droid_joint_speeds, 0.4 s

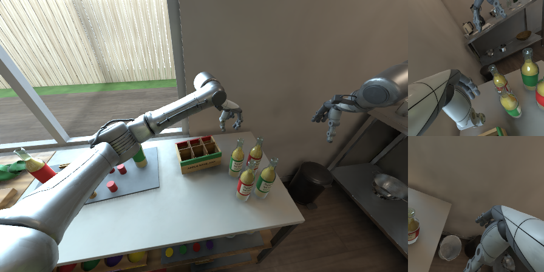R joints 45 86 -30 101 -109 73 -140, 606 -434 1132, 0 1 -100, 98 -20 -1, 104, tips 9 -10 133, 25 112 135, 7 113 135, -11 113 131. L joints 71 20 -50 83 69 -71 4, 696 -111 1064, -3 -1 -100, -42 91 1, 42, tips 14 -21 134, 25 -80 136, 7 -80 135, -11 -44 72. Torso joints 779. Base. Camera 141 -2 1487, 76 1 -65, 1 -100 0

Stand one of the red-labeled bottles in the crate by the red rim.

[0.00, 0.00, 0.00, 0.00, 0.00, 0.00, 0.00, 0.00, 0.000, 0.000, 0.000, 0.000, 0.000, 0.000, 0.000, 0.000, 0.000, 0.000, 0.000, 0.000, 0.27, -0.32, -0.12, -0.12, -0.22, -0.03, 0.50, 0.59, 0.000, 0.000, 0.000, 0.000, 0.000, 0.000, 0.000, 0.000, 0.000, 0.000, 0.000, 0.000, 0.001, 0.000, 0.000, 0.000]
